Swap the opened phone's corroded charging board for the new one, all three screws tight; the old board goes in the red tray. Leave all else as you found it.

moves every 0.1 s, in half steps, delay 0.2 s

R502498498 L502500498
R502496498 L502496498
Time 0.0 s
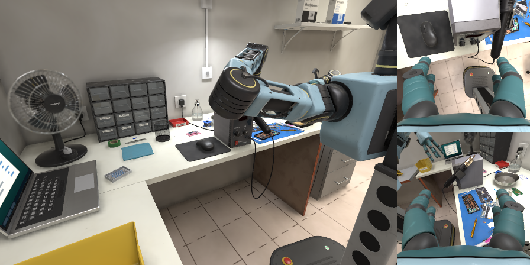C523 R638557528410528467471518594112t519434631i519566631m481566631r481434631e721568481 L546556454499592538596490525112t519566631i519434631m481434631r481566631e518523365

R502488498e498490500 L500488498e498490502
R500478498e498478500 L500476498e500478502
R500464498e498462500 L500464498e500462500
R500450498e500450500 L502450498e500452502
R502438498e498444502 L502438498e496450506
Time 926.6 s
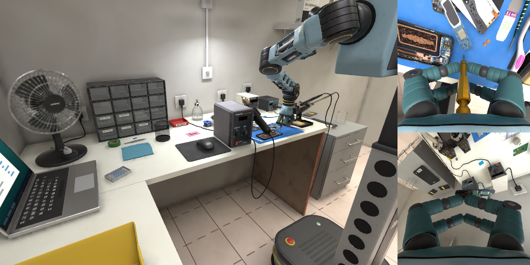C523 R644515557502588547400500503000t519492609i519508609m481507609r481493608e719467536 L619607521500600501571499570007t519511609i519488609m481494608r481507608e573513473

Lt500501500i500499500m500495501r500504501
Lm500496501r500503501
hold
L496502500
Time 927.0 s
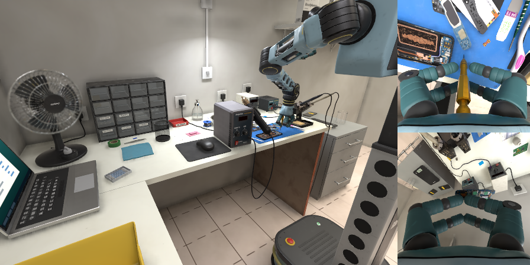C523 R644515557502588547400500503000t519492609i519508609m481507609r481493608e719467536 L619607521500600501571499570015t519515609i519484609m481488608r481512608e573513473

L494502502
L492502505m500499500r500501500
L492502505
hold
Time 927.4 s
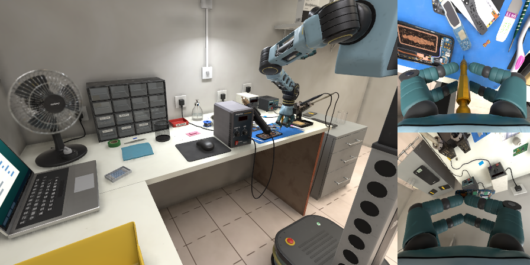C523 R644515557502588547400500503000t519492609i519508609m481507609r481493608e719467536 L619607521500600501571499570013t519515609i519485609m481486609r481513609e573513473

hold
hold
hold
L500500498
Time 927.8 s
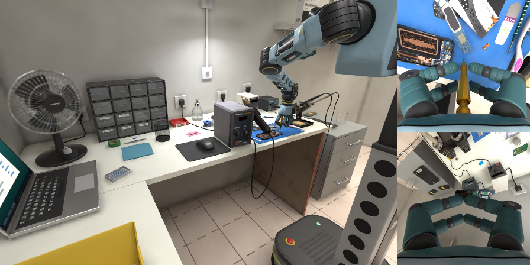C523 R644515557502588547400500503000t519492609i519508609m481507609r481493608e719467536 L618607522500600501571499570013t519515609i519485609m481486609r481514609e573513473

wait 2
Lt500495500i500505500m500505500r500495500
hold
Lt500495500i500505500m500505500
Lt500500499i500500499m500505500r500495500
Li500500499m500505500r500495500
Lm500505500r500495500
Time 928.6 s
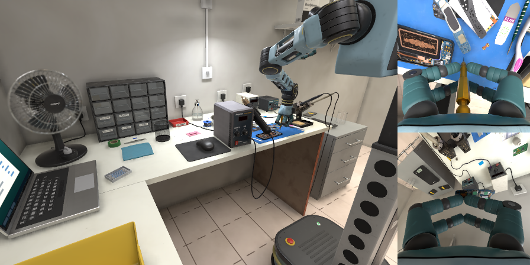C523 R644515557502588547400500503000t519492609i519508609m481507609r481493608e719467536 L618607522500600501571499570006t519511610i519488610m481490609r481510609e573513473

Lt500498499i500503499m500501499r500500499
Lt500496498i500506497m500503497r500497497
Lt500494497i500508495m500505495r500495495
Li500508495m500506495r500494495
L500500496t500495497i500508495
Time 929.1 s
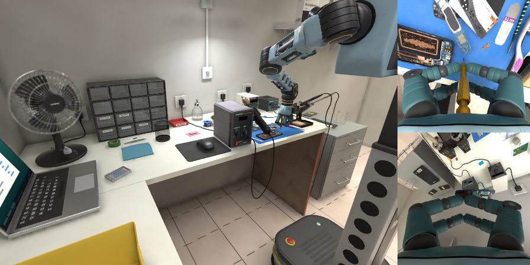C523 R644515557502588547400500503000t519492609i519508609m481507609r481493608e719467536 L618607522500600501571500570005t519510609i519489609m481494608r481506608e573513473

Lt500495497m500506496r500494496
hold
hold
hold
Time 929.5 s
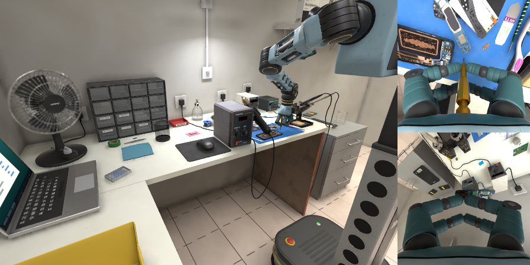C523 R644515557502588547400500503000t519492609i519508609m481507609r481493608e719467536 L618607522500600501571499570004t519510609i519490609m481495608r481506607e573513473

hold
L500496498
L500492498500500502500
L502492496509500509500
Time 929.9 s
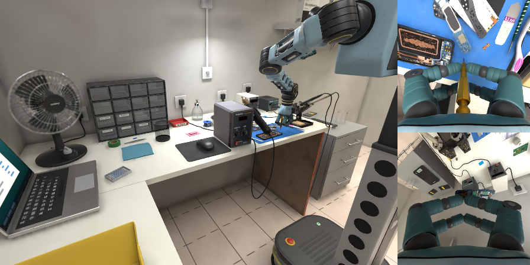C523 R644515557502588547400500503000t519492609i519508609m481507609r481493608e719467536 L618607522500600501571500570004t519510609i519490609m481494608r481506607e573513473

L504494494519500519500
L505498490528500528500
L507502490534500534500
L507506490534500536500
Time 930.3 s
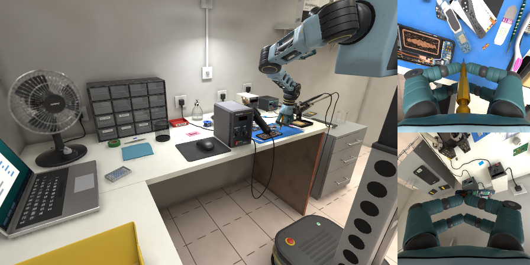C523 R644515557502588547400500503000t519492609i519508609m481507609r481493608e719467536 L618606522492599508571500570004t519510609i519490609m481494608r481506607e574511474

L507508491536500536500
L506510494534500534500
L506512494534500532500
L506514494532500530500
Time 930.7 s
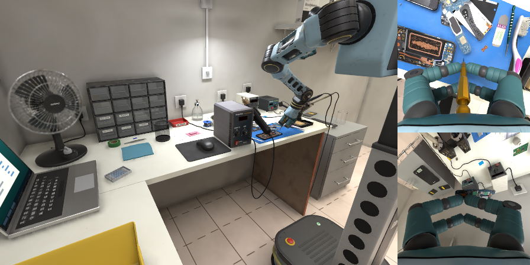C523 R644515557502588547400500503000t519492609i519508609m481507609r481493608e719467536 L619607521476594524571500570004t519510609i519490609m481494608r481506607e577511475

L506514494530500528500
hold
hold
hold
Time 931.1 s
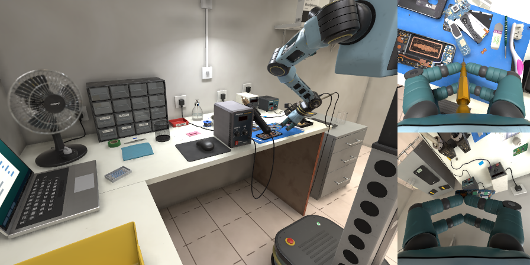C523 R644515557502588547400500503000t519492609i519508609m481507609r481493608e719467536 L619609521461583539571500570004t519510609i519490609m481494608r481506607e585515476

L500500496502500502500
hold
hold
L500498498
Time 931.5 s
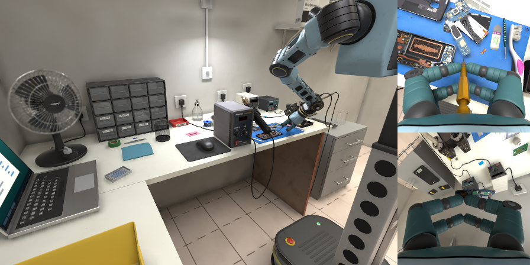C523 R644515557502588547400500503000t519492609i519508609m481507609r481493608e719467536 L619609521459581542571500570004t519510609i519490609m481494608r481506607e587516476

L500500498
L504504496498500498500i500508494
L505508492
L507508490498500496500
L507508490496500494500
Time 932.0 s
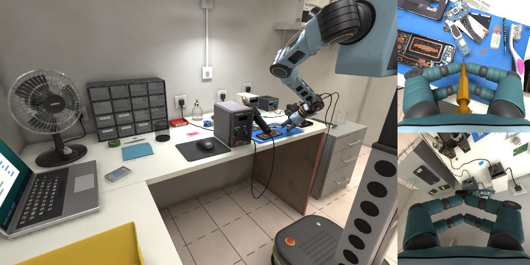C523 R644515557502588547400500503000t519492609i519508609m481507609r481493608e719467536 L620610520459581541571500570004t519510609i519490609m481494608r481506607e588516475

L507506490493500492500
L507506490491500491500
L507504490489500489500
L507504490487500487500
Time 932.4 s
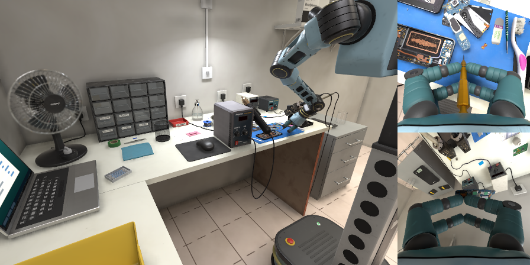C523 R644515557501588547400500503000t519492609i519508609m481507609r481493608e719467536 L621611519462584539571500570004t519510609i519490609m481494608r481506607e587517475

L507502490485500485500
L507502490485500483500
L507502491487500487500i500503499r500495497
Lt500497499i500503499m500506496r500494496
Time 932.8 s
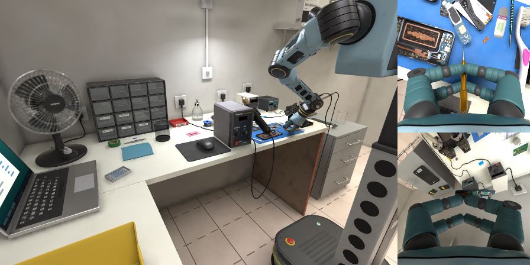C523 R644515557502588547400500503000t519492609i519508609m481507609r481493608e719467536 L623612518467588533571500570000t519507607i519494606m481494608r481506607e586517475

L502500496i500504498m500507496
Lr500493496
hold
Lt500497498i500505497m500507495
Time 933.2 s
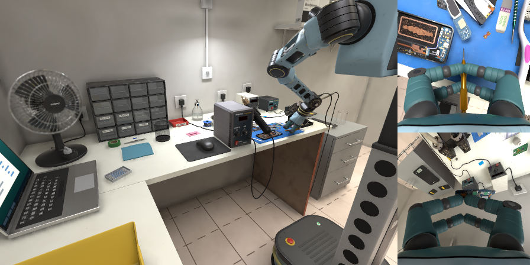C523 R644515557502588547400500503000t519492609i519508609m481507609r481493608e719467536 L624612517471591529571500570000t519506607i519494606m481495608r481506608e584516475

L500498498500496500500t500497499i500504498m500506496
L502498500500492500500t500501501i500499501m500501499r500499499
L504500502500486500500
L506500506500480500500m500501499
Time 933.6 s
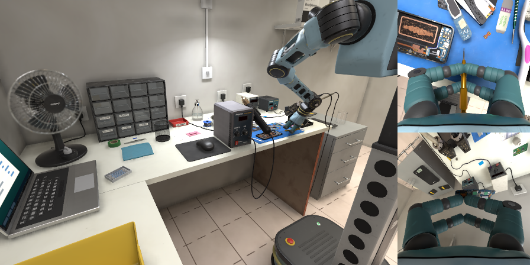C523 R644515557502588547400500503000t519492609i519508609m481507609r481493608e719467536 L624612517471591529570500571000t519506607i519494607m481495608r481506608e584516475

L507500508500476500500r500499499
L509498509500472500500t500498499i500502499m500503497r500497497
L507498508500470500500t500496497i500505496m500506495r500494495
L507498510502468500500i500506496m500507494r500493494
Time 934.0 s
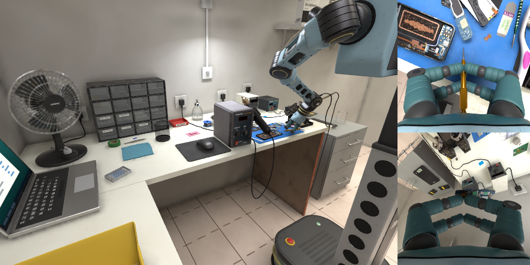C523 R644515557502588547400500503000t519492609i519508609m481507609r481493608e719467536 L625612518467591525561500579000t519507608i519493608m481494609r481507609e588518475

L507498510502468500500t500499499i500502499m500503498r500497498
L507498510500468500500t500501501i500499501m500500499r500500499
L507498512500470500500r500501500
L505498510500474500500m500500499
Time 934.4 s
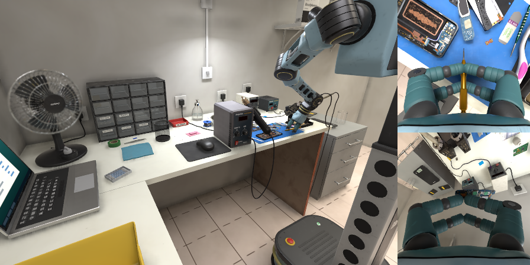C523 R644515557502588547400500503000t519492609i519508609m481507609r481493608e719467536 L626612520464591520548500588000t519506607i519494607m481494608r481506608e591519474

L502498506502480500500t500499499i500501499m500501499r500499499
L500498502t500497498i500504497m500504497r500495497
Lt500496497i500506496m500506496r500493496
Rt500502498i500498499 Li500505497r500495496
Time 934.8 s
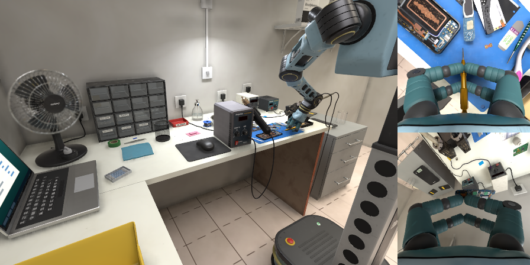C523 R644515557502588547400500503000t519492609i519508609m481507609r481493608e719467536 L626612521462591514535500594000t519507608i519493607m481494608r481507608e596521474

Lt500500501i500500501m500501500r500501500
Lm500499500r500501500
L500500498t500501500i500499500
L500502498500500504500
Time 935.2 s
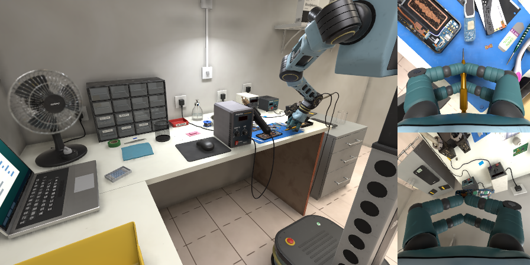C523 R644515557502588547400500503000t519492608i519509610m481507609r481493608e719467536 L626612521461591514534500594000t519507609i519493608m481494608r481507608e597521474

L502506498502500506500t500500499m500501499e516512493
L502508496502500506500t500498499i500503498m500503498r500497498e517516489
L502506498502500506500t500496497i500506496m500506496r500494496e513514487
Rt500501500i500497497 L502504496t500496497i500506496m500507495r500493495
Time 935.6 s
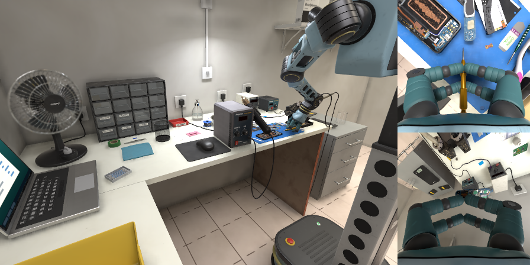C523 R644515557502588547400500503000t519492608i519509610m481507609r481493608e719467536 L626613521460590514534500594000t519507608i519493608m481493608r481507608e598521474

Lt500498499i500502499m500503499r500497499
Lt500501501i500499501m500500501r500500501
hold
hold
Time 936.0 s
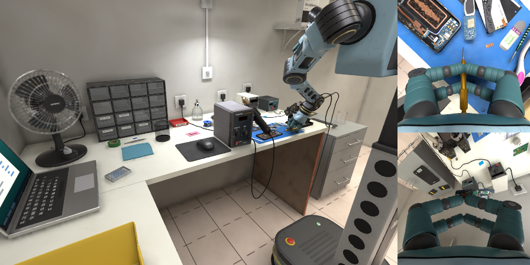C523 R644515557502588547400500503000t519492609i519509609m481507609r481493608e719467536 L627614521458589515534500594000t519506608i519494607m481494607r481506607e600523472

Lm500499500r500501500
Lt500504500i500496500m500495500r500505500
Lt500509501i500491501m500489501r500511501
Lt500510501i500489501m500487501r500513501
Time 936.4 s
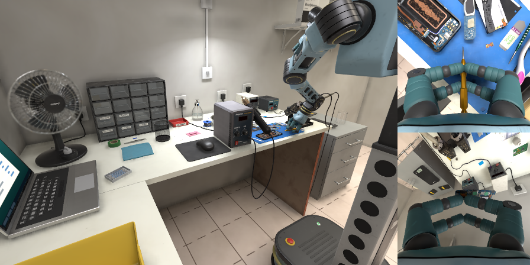C523 R644515557502588547400500503000t519492609i519508609m481507609r481493608e719467536 L627614521458589515534500594000t519507608i519493608m481493608r481507608e600523472

Lm500489501r500511501
L498500498m500492501r500508501
Lm500495501
Lr500503501
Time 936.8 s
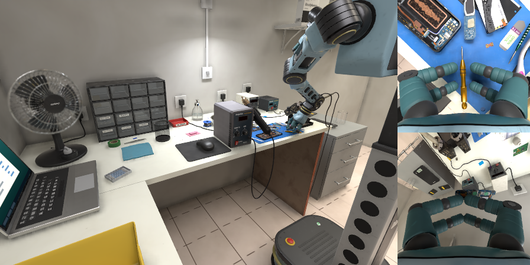C523 R644515557502588547400500503000t519492609i519508609m481507609r481493608e719467536 L627614521458589515534500594019t519518609i519482609m481481609r481519608e600523472

Lm500498501
Lm500499501r500501501
Lr500500501
Lm500500501r500499501
Lr500499502
Lm500501502r500499502
Rt500502498i500498499 Lm500502501r500498501
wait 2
L498494498m500502501
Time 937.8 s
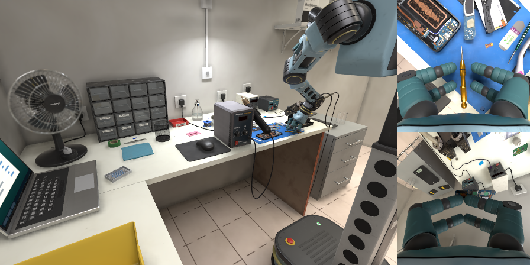C523 R644515557501588547400500503000t519492609i519509609m481507609r481493608e719467536 L627613521458590515534500594020t519518610i519482609m481480610r481519610e599523472

L498486496500502500500m500502500r500498500
L494466494500504498500
L488448493498510494500m500500499r500500499
L481428489497514490500
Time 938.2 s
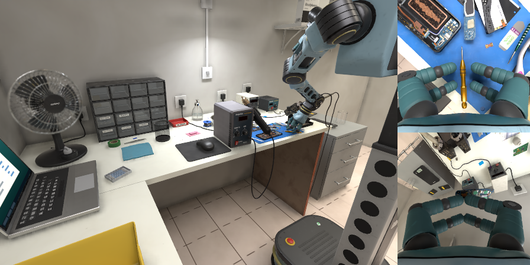C523 R644515557502588547400500503000t519492608i519509609m481507609r481493608e719467536 L627613521458590515534500594020t519518610i519482609m481482610r481518610e599523472

L475414486495518490500
L469398484495522492500
L467384480498524496500
R498502494498494500500 L463374480498526498500
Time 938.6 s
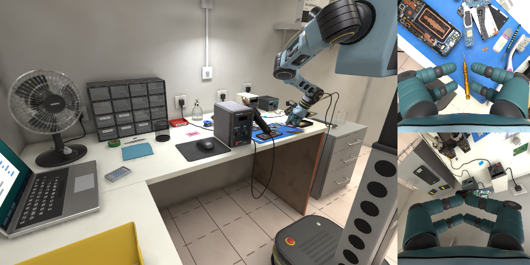C523 R644515557501588547400500503000t519492608i519509609m481507609r481493608e719467536 L625603520463591517540499592020t519518609i519482609m481482609r481518609e588517475

R497506492494488498500 L463368478500526502500
R495508490492482499500 L463366478500526504500
R495510490492480499500 L462366476500526504500
R495510490492480499500 L460366477500526504500
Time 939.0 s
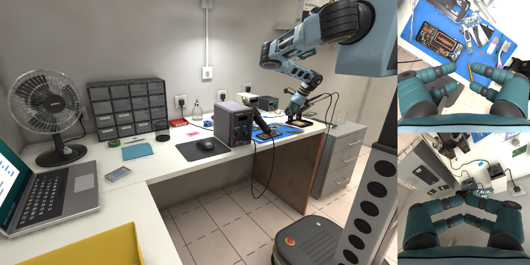C523 R644515556500589545400500500000t519492608i519509609m481507609r481493608e720467536 L619582517468592522554499584020t519518609i519482609m481482609r481518609e570503475

R495510490490480499500 L459366479500526504500
R495510490490480499500t500501500i500497498 L453368481502528506500
R495510490490480499500 L443372488505530508500
R495510490492478499500 L428384497509534509500
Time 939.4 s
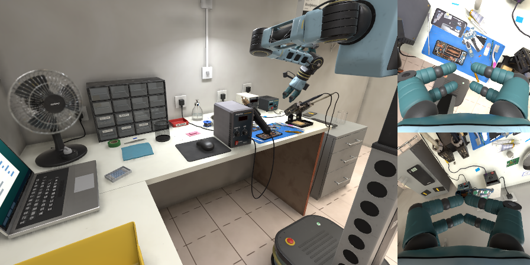C523 R643517555496591541400501490000t519492608i519509609m481507609r481493608e721468536 L614564515470591527565499576020t519518609i519482609m481482609r481518609e561494473

R495510490492478499500 L412396508513536511500
R495510492492480497500 L399408517515538511500
R493510492490480497500 L389418521517540513500
R493510492490480499500 L385424526519540513500
